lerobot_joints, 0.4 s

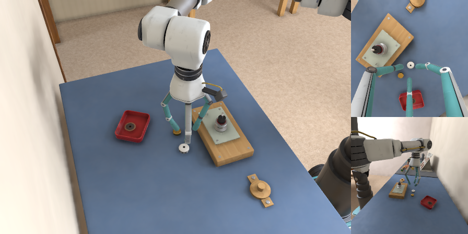R joints 97 34 -84 89 -90 97 -141, 571 -88 77, -1 0 -100, 96 28 -1, 41, tips 0 -27 199, 23 13 199, -24 14 199. Torso joints 257. Camera 749 445 759, -18 -64 -75, -96 26 0
{"j1.pos": 97.4, "j2.pos": 34.2, "j3.pos": -83.7, "j4.pos": 88.9, "j5.pos": -89.8, "j6.pos": 96.9, "j7.pos": -141.3, "grip.pos": 23, "thumb_x.pos": 0.0, "thumb_y.pos": -26.6, "thumb_z.pos": 199.1, "index_x.pos": 23.4, "index_y.pos": 13.2, "index_z.pos": 199.0, "middle_x.pos": -23.7, "middle_y.pos": 13.7, "middle_z.pos": 199.1, "t1.pos": 256.6}

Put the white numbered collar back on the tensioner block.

{"j1.pos": 94.7, "j2.pos": 34.1, "j3.pos": -84.8, "j4.pos": 88.7, "j5.pos": -92.3, "j6.pos": 93.9, "j7.pos": -141.7, "grip.pos": 23, "thumb_x.pos": 0.0, "thumb_y.pos": -26.6, "thumb_z.pos": 199.2, "index_x.pos": 23.5, "index_y.pos": 13.2, "index_z.pos": 199.0, "middle_x.pos": -23.5, "middle_y.pos": 13.7, "middle_z.pos": 199.1, "t1.pos": 256.7}
